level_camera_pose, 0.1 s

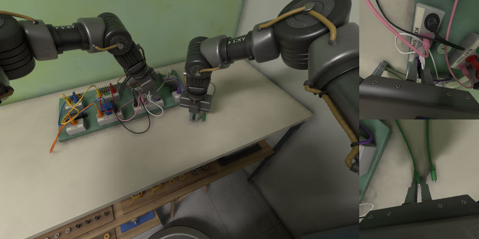R 59 522 445, 0 100 0, 96 0 -28, 11. L -97 464 522, 32 94 14, -41 0 91, 11. Base. Camera 534, 0 77 64, 100 0 0
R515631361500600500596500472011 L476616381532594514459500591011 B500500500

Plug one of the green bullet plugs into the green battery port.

R515631362500600500596500472000 L476619381531594514459500591000
